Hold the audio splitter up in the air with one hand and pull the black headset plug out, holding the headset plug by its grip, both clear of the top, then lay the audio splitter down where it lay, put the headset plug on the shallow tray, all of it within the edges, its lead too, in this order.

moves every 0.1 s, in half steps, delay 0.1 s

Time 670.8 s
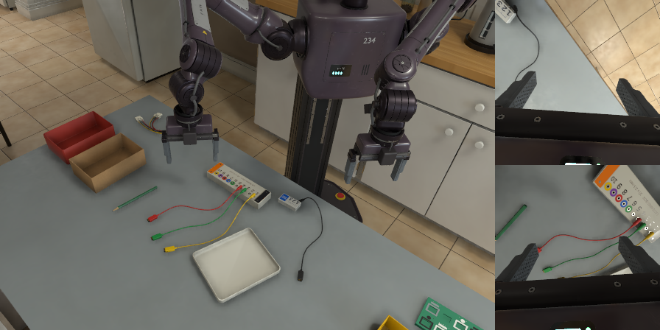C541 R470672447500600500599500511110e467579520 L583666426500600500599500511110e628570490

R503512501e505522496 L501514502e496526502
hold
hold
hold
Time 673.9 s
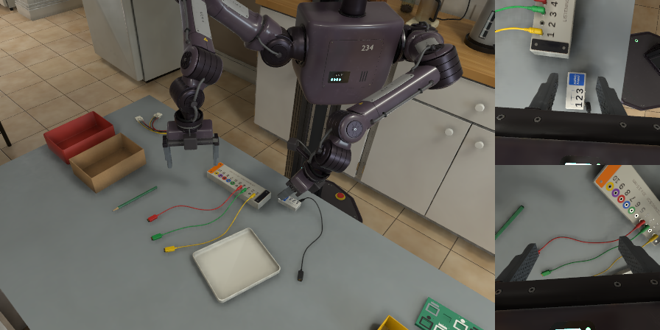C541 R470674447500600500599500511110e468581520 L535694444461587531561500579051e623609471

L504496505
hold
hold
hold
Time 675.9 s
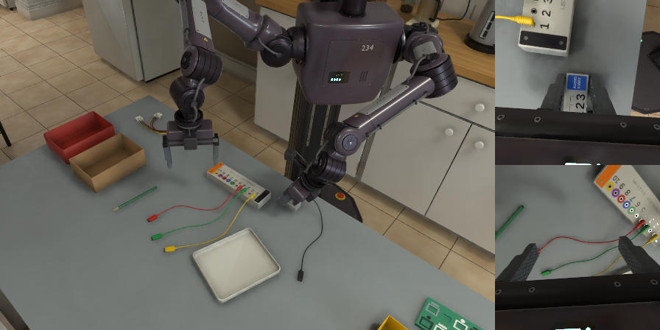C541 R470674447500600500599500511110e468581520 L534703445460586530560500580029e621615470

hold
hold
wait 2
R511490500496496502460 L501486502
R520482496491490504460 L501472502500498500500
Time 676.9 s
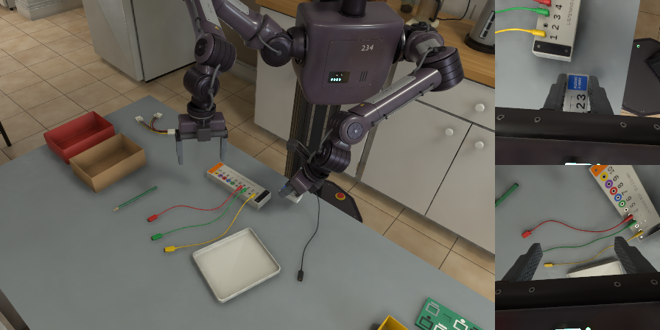C541 R478667445496599488596507526091e468580525 L534692444457585530556499583029e624610470

R547456483479472507460 L499428472518472512500
R550454484479472507460 L497428471518470512500
R552454485477472507463 L499428470520470511500
R550454486477472507500 L499426470521470513500
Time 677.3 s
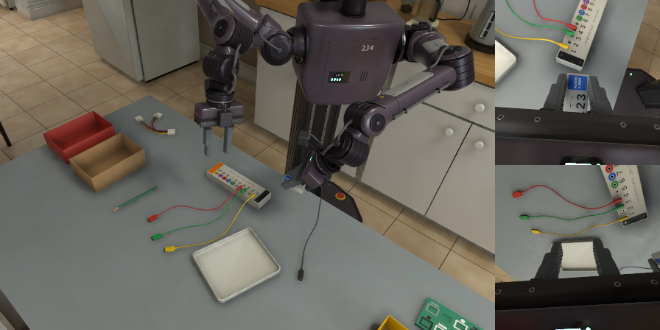C541 R489657441495596471588518544034e469579531 L533677437444577531538491592029e631609470

R549454487480472508500e507494517 L497428471519470514500e522514495
R552452485480472508500 L497428471518472512500e517512495
R552452485479472507500 L500426470520472511500
R552452485479472507500 L500426468520470511500
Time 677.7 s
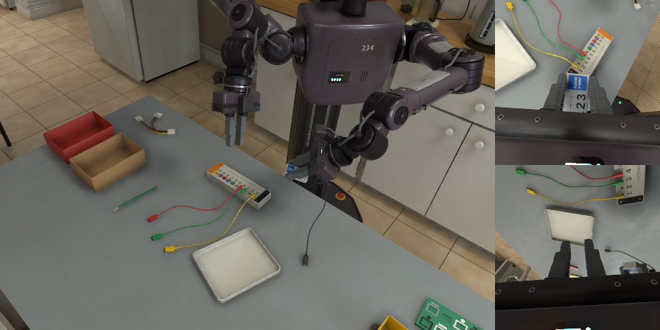C541 R500647437498589455576531558018e470578536 L532661430430566527518479596029e636611469

R550454486477472507500 L499428470518470512500
R552452485477472507500 L499426470519470514500
R553452487480472508500 L500426468519470514500
R553452487480472508500 L500428468518470512500
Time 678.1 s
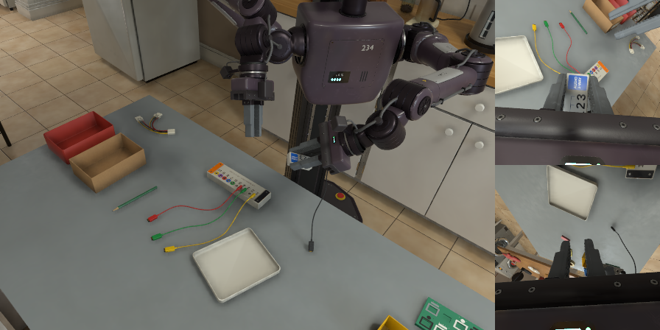C541 R512636433505579440558547567018e469579539 L532643421418554518496464593029e641612469

R553454487477472507500 L500428468518470512500
R553452487477472507500 L500426468518470512500
R554452489479472507500 L500428470518470512500
R554452489479472507500 L500432470518472512500
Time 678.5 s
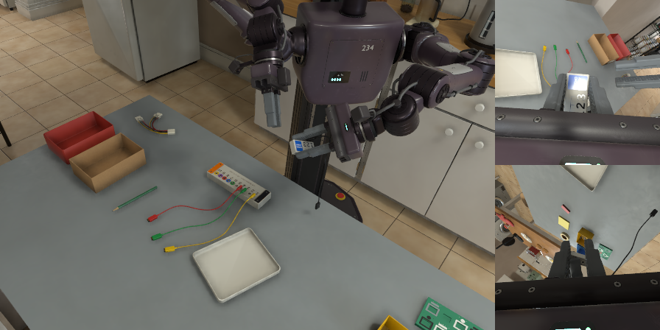C541 R522627430513570430542560568018e469580540 L531629414412546507481452586029e643612469

R554452489479472507500e502498495 L503446475515478509500
R549454488480474508500 L503462486509486507500
R538466493483480507500 L500480496504492505500
R527476497488486503500
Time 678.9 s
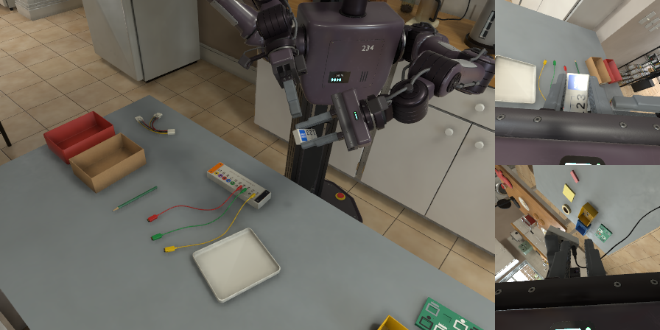C541 R533617427524560424525572565018e469580539 L531619409409540498473442577029e643611469

R513488501
R505494502
R503498503500498500500
hold
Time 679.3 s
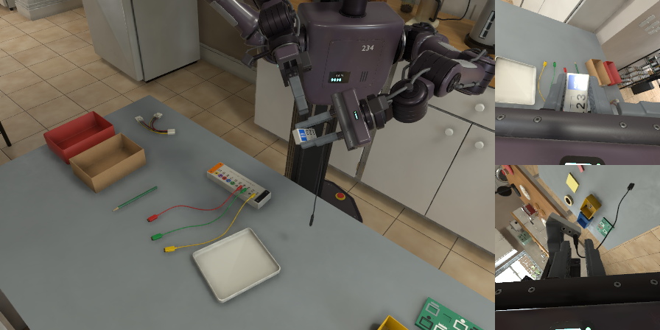C541 R535615426527558423521574564018e469580539 L531619409408540497472442577029e643611469

hold
hold
hold
hold
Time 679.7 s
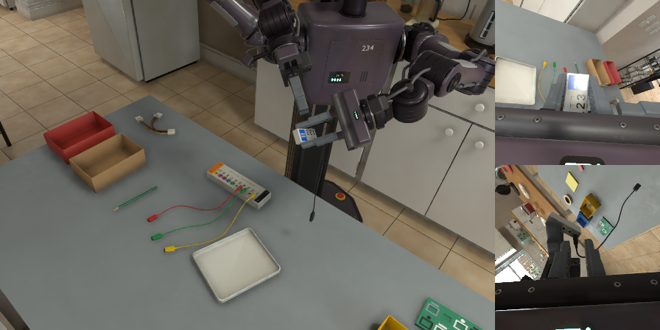C541 R535615426528558423521574564018e469580539 L531619409408540497472442577029e643611469

R504496505
hold
hold
hold
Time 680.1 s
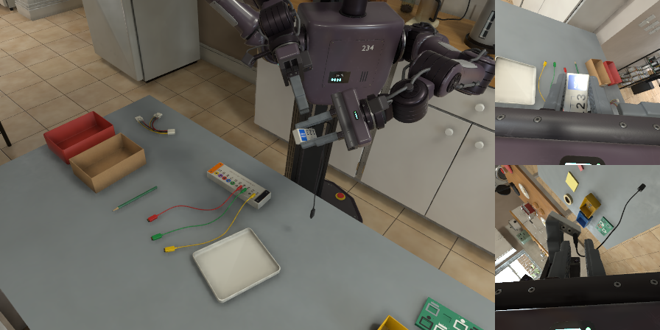C541 R536615427528558423521574564018e469580539 L531619409408540497472442577029e643611469

hold
hold
hold
hold
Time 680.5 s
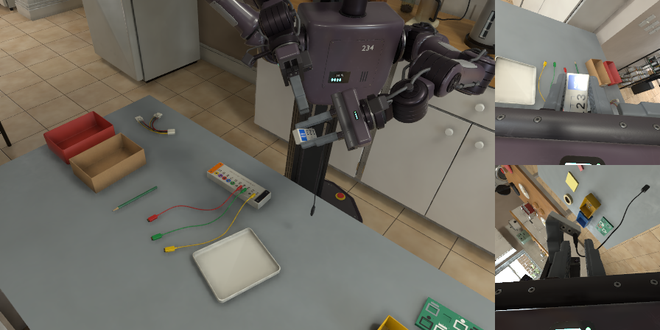C541 R536615427528558423521574564018e469580539 L531619409408540497472442577029e643611469

hold
hold
hold
hold
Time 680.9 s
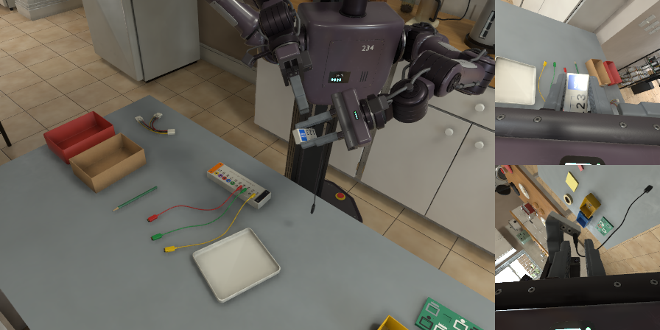C541 R536615427528558423521574564018e469580539 L531619409408540497472442577029e643611469

hold
hold
hold
hold
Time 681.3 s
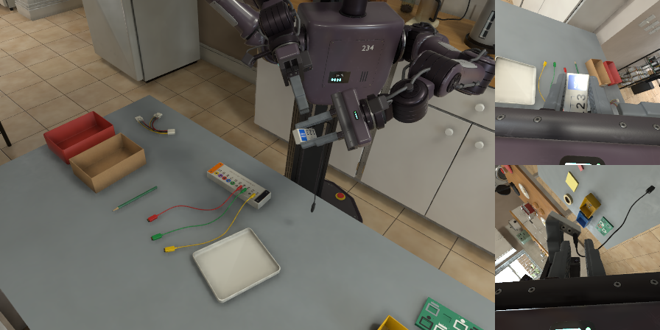C541 R536615427528558423521574564018e469580539 L531619409408540497472442577029e643611469

hold
hold
hold
hold
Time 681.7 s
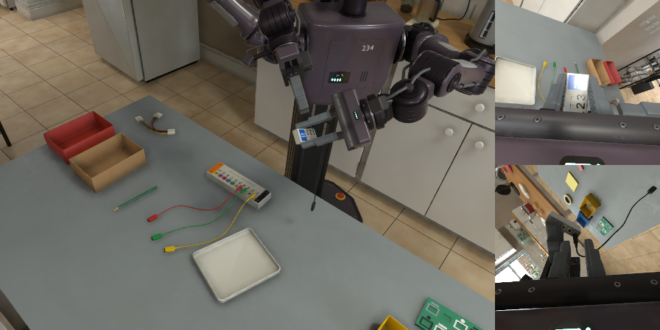C541 R536615427528558423521574564018e469580539 L531619409408540497472442577029e643611469

hold
hold
hold
hold
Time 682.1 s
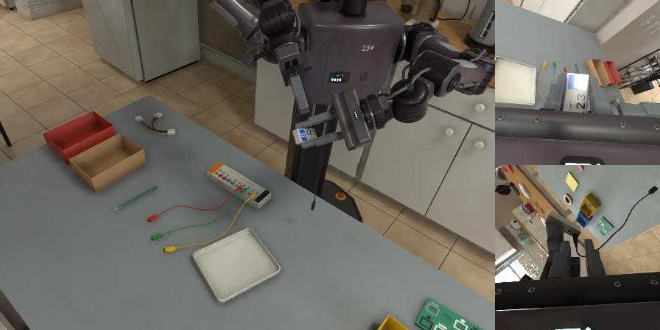C541 R536615427528558423521574564018e469580539 L531619409408540497472442577029e643611469

hold
hold
R503502497
R506508489
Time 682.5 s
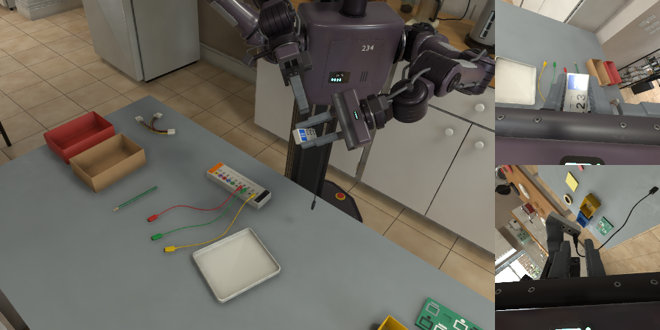C541 R536615426528558423521574564018e469580538 L531619409408540497472442577029e643611469

R509514479 L503498503
R510516472
R511514474
R508512484
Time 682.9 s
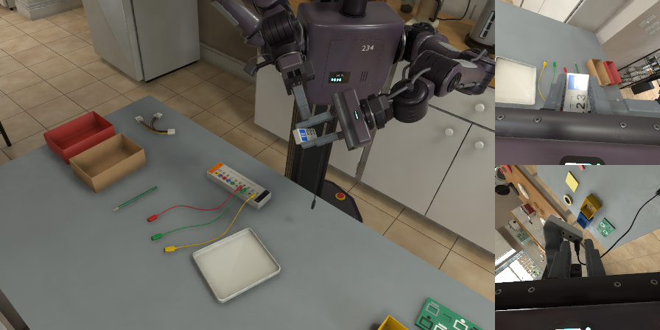C541 R537619421528558423521574564018e470578534 L531619409408540497472442577029e643611469

R507506491
R505502496
hold
hold
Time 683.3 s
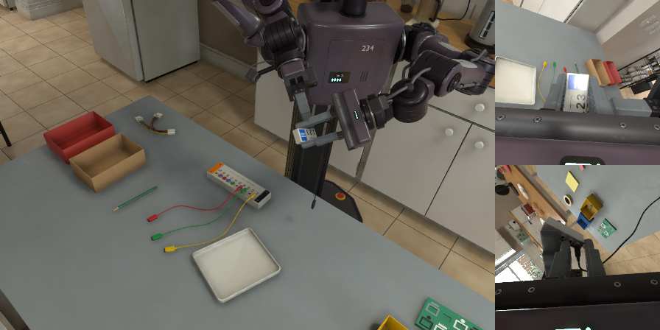C541 R538620418528558423521574564018e472576531 L531619409408540497472442577029e643611469

R501498502498502501482
hold
R502498504500500500500
hold
hold
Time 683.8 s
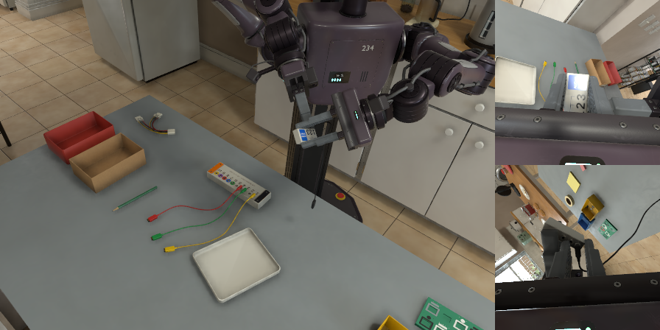C541 R538620418527558423521575563013e472576531 L531619409408540497472442577029e643611469

hold
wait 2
R502496506
R499494509
R498490516
